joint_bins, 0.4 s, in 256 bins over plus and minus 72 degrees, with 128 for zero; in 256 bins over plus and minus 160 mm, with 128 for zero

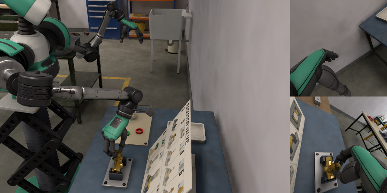R joints 102 44 -113 85 -93 108 -16, 483 -322 97, 0 -1 -100, -57 -82 0, 15, tips 14 32 124, 24 61 125, 6 63 124, -10 43 56, -22 42 51. L joints 31 47 25 118 54 -115 5, 420 424 299, 0 0 -100, -100 0 0, 96, tips 15 12 123, 21 -106 124, 4 -106 125, -13 -107 122, -28 -104 102. Torso joints 273. Base. Camera 666 -1027 726, -10 87 -48, 99 11 0

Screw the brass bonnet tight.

124 123 129 94 171 130 182 0 128 128 128 128 128 128 128 128 128 128 128 128 128 128 128 128 128 128 128 128 128 128 255 128 128 128 128 128 128 128 128 128 128 128 128 128 128 128 127 128 128 128
